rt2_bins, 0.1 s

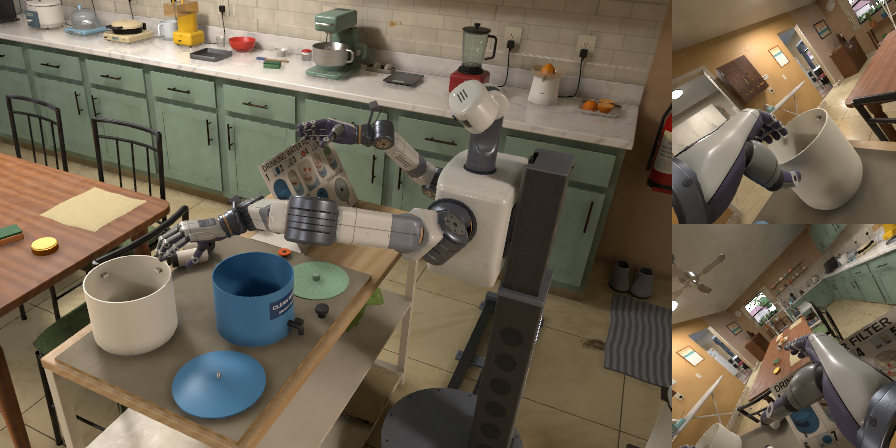R 586 -114 1143, 47 87 -14, 88 -45 15, 96, tips 15 -12 123, 21 106 124, 4 106 125, -13 107 122, -28 104 102. L 651 450 1001, 39 42 -82, -55 -60 -58, 59, tips 15 -10 124, 21 -84 125, 4 -84 125, -12 -85 122, -27 -87 109. Base. Camera -215 1355 1776, 38 -79 -49, -89 -45 3

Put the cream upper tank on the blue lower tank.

0 128 128 128 128 128 128 0 128 128 128 128 128 128 128 128 128 128 128 128 128 128 128 130 129 120 128 128 128 98 128 128 128 128 128 128 128 128 128 128 128 128 128 128 128 128 128 128
